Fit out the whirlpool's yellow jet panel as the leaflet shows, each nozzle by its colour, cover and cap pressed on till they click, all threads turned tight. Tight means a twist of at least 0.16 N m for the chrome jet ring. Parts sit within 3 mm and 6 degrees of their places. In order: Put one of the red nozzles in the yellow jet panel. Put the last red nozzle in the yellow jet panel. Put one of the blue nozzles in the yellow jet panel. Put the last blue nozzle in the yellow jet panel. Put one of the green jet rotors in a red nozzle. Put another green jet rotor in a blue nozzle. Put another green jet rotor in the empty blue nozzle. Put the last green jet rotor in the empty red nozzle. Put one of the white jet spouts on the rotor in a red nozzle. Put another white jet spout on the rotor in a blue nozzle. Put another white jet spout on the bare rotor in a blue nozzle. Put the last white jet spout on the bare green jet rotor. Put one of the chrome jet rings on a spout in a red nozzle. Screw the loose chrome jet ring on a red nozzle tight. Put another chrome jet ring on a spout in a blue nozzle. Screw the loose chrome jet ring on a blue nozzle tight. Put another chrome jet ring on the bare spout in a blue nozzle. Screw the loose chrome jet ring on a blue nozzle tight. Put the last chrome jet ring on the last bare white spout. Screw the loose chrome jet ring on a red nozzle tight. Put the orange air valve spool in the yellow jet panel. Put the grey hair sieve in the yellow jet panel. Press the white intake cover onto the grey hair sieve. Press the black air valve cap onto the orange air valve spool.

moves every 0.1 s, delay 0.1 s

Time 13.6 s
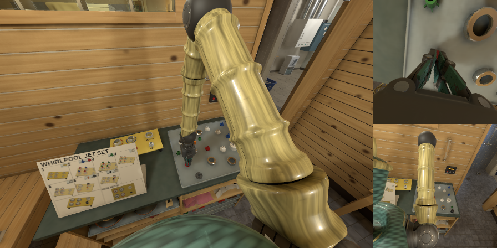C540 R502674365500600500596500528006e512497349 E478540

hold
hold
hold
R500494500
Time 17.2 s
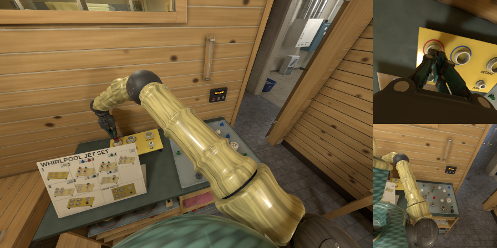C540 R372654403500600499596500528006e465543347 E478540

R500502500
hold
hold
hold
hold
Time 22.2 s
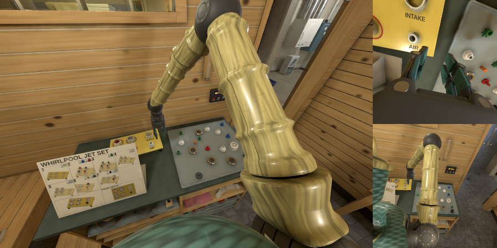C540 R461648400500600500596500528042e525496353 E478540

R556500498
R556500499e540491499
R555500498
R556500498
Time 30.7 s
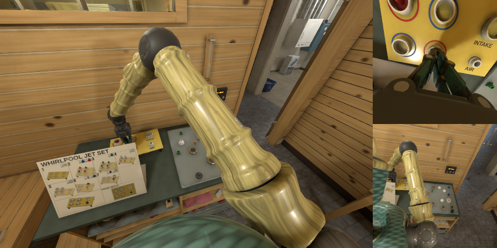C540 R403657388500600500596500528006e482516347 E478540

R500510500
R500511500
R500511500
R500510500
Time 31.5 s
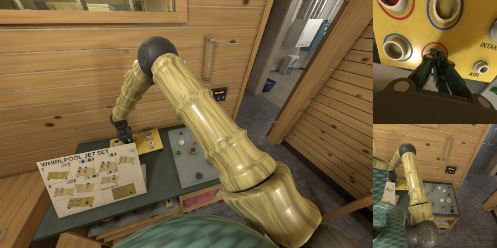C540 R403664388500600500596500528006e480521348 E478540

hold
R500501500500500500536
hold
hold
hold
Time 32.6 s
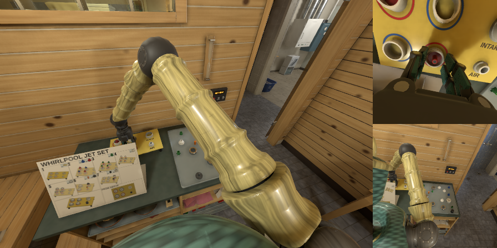C540 R403665388500600500596500528042e480521348 E478540

R505477500
R511472501
R521471504e523476500
R531476507e529477503
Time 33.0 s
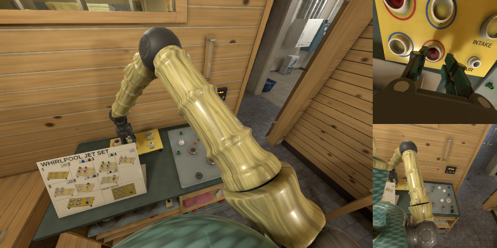C540 R407654389500600500596500528042e486512347 E478540

R541484510e533479506
R548491511e534482507
R551496512e535485508
R552499511e535488508
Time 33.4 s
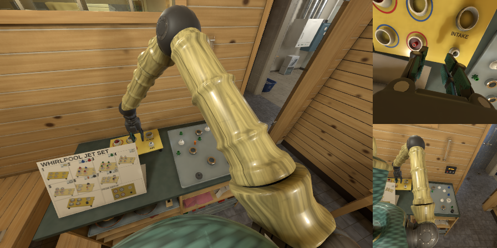C540 R425648393500600500596500528042e500503350 E478540

R554500512e536489508
R554500512e537490508
R553500512e536491507
R553500511e536492505
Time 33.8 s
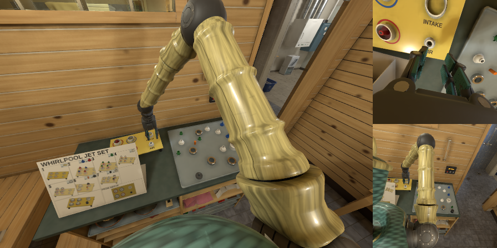C540 R448648398499600500596500528042e516499353 E478540

R553500511e537493505
R553500512e538494504
R553500512e538495503
R553500512e538497503
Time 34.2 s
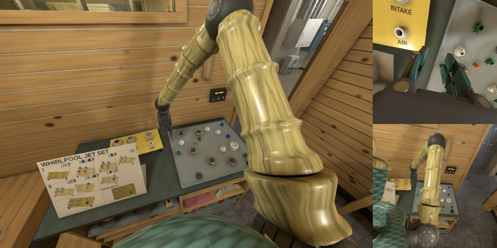C540 R471648404500600500596500528042e533497355 E478540

R553499512e538497502
R553500512e539498501
R554501512
R553500512
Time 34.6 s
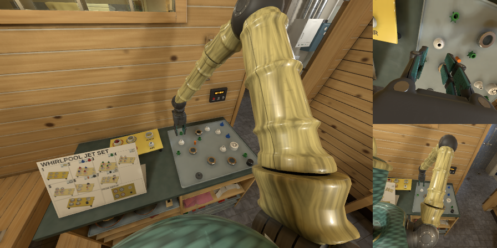C540 R494648409500600500596500528042e550496356 E478540

R552499512
R552500512e540502498
R553500512e542504497
R553500512
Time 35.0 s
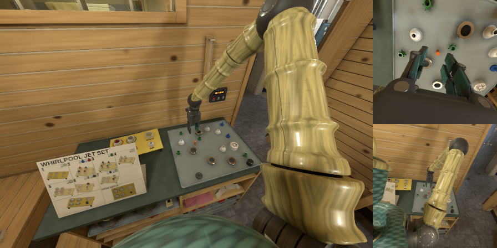C540 R517648414500600500596500528042e568497355 E478540

R553500512
R552500512
R552499512e540507493
R553499512
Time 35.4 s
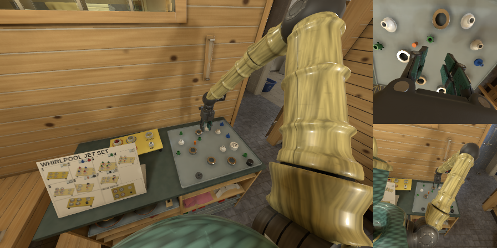C540 R540648420500600500596500528042e586499352 E478540

R553501512
R552501512
R551502512e535513492
R550506511501500500500e534516493
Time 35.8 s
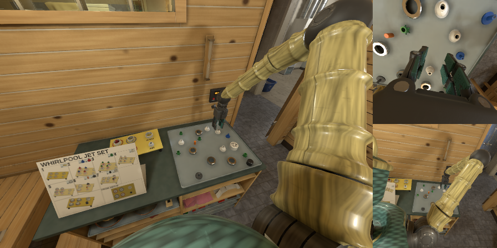C540 R563648425500600500596500528042e601504348 E478540

R546515510e526518498
R539522510e519521503
R528528507e512522507
R519529504e506521510
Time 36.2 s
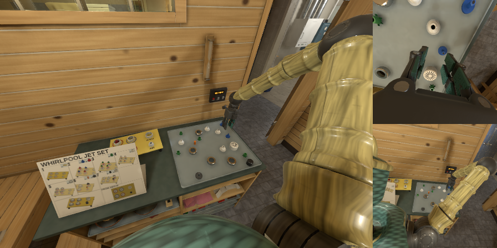C540 R582656429499600500596501528042e611514349 E478540

R510523502e502516509
R504516500
R501507500
hold
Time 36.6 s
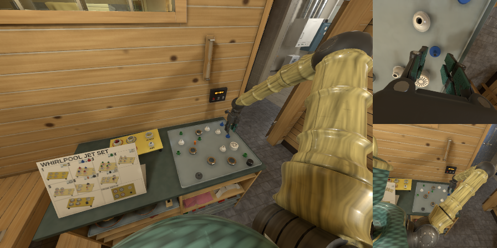C540 R586665430500600500596500528042e612519351 E478540

hold
hold
hold
hold
R499499499
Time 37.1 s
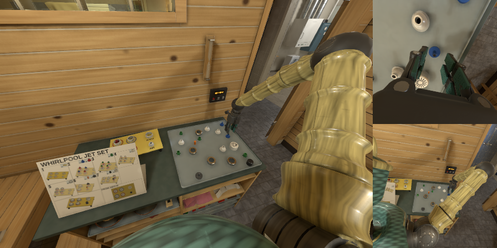C540 R586665430500600500596500528042e612518352 E478540

R498499499
hold
hold
hold
R500502499
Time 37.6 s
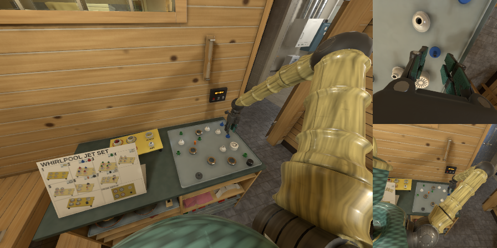C540 R586665430500600500596500528042e611518352 E478540

R500505499
R499510500
R499514500
R500516499
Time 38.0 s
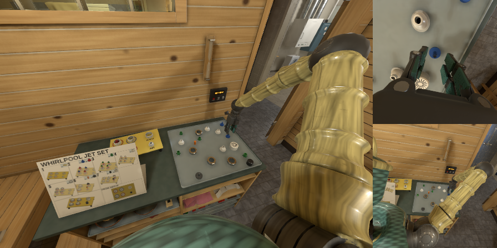C540 R586668430500600500596500528042e610521354 E478540

R500513499500500500500
R499509499
R499505500
hold
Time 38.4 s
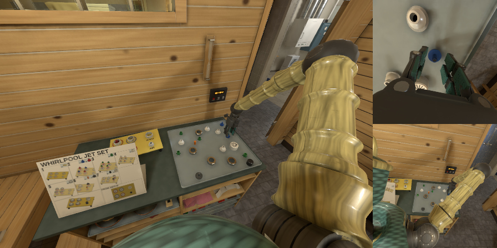C540 R586674430500600500596500528042e609524355 E478540

hold
R499499499500500500460
R499499499500500500460
R499499500500500500460
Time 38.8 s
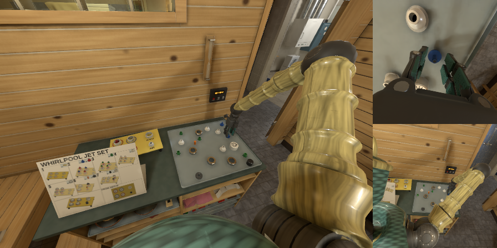C540 R586674430500600500596500528032e610524356 E478540

hold
hold
hold
hold
hold
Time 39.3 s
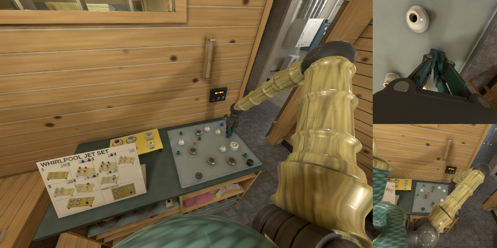C540 R586674430500600500596500528006e610524356 E478540

R500493499
R500485499
R498473499
R494463498e504479486
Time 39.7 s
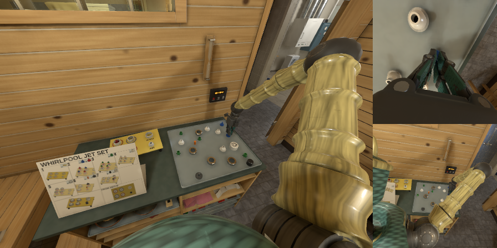C540 R586670430500600500596500528006e610522354 E478540

R489456497e502474483
R483454495e496472484
R472460492e488472488
R462469491e481475494
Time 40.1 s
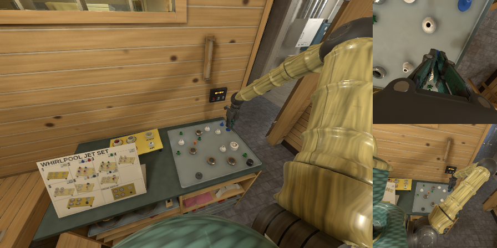C540 R579650428500600501596500528006e609508346 E478540

R453480489e474479500
R449488487e470483504
R447494486e467486506
R446497486e466489508
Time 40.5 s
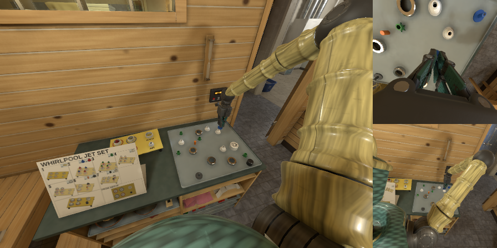C540 R558644423500600500596500528006e596499347 E478540

R445499486e464490508
R444499487e463491508
R445499486e463493507
R446499486e463494506
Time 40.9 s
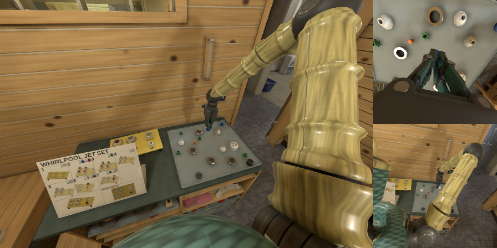C540 R534644417500600500596500528006e579495351 E478540

R445499486e462495505
R446499486e461495504
R446499486e460496504
R445499487e460498503
